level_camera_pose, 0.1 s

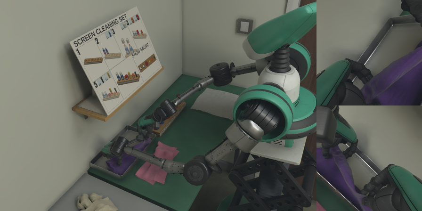R -117 947 1091, -9 100 2, -94 -9 32, 0, tips 14 38 126, 24 52 126, 5 53 126, -10 42 56, -22 42 51. L -252 1007 1012, -5 100 8, 53 10 -84, 45, tips 15 -17 124, 24 -76 125, 6 -77 126, -10 -41 66, -21 -39 59. Base. Camera 1029, -3 57 82, 100 5 0
R471737523491600502406491532000t500500500i500500500m500500500r500500500l500500500 L437752503495600508553510416045t500500500i500500500m500500500r500500500l500500500 B500500500

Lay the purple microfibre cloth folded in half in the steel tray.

R467738526491600502406491532000t503527489i496488495m500487493r499500500 L437753503495600508553510416047t500502501i500501500m500501500l501500500
